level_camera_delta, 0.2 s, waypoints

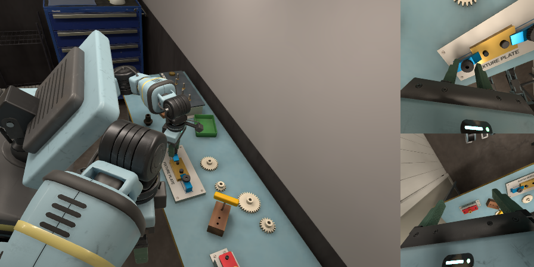R -60 468 242, 0 100 0, -19 0 98, 110. L -19 719 685, 0 100 0, -32 0 -95, 37. Base. Camera 777, 8 67 74, 99 -11 0

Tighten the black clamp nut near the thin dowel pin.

R500500500 L500500500500446500500 B499500500
